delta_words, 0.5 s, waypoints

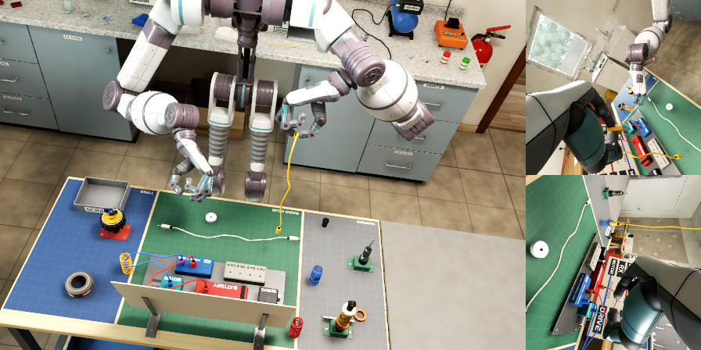R -127 1111 878, -37 53 -76, 89 -3 -45, 12, tips 24 35 133, 26 81 135, 9 54 93. L 165 841 886, -11 90 -42, 99 6 -15, 0, tips 25 -42 133, 27 -69 136, 9 -55 81. Base. Camera 1293, 7 74 66, 100 -10 0

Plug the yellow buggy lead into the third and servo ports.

R right 130 down 13 near 10 tipnear 2 ccw 3 close 1t501500500i500500500m500500500 L right 21 up 22 near 40 tipnear 8 cw 9 tipright 1 close 1t500497500i501504498m500500500 B500500500
